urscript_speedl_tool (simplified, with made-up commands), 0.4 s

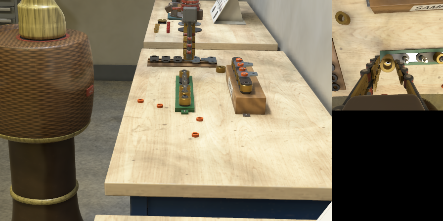R 94 506 2059, 0 100 1, -3 1 -100, 38. Base. Camera 623, 0 34 94, 100 -1 0

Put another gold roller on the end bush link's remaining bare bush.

speedl(in_tool([-0.033, 0.133, 0.045, 0.00, 0.00, 0.00]), a=5)
rq_move(197)
set_base([0.000, 0.000, 0.000])
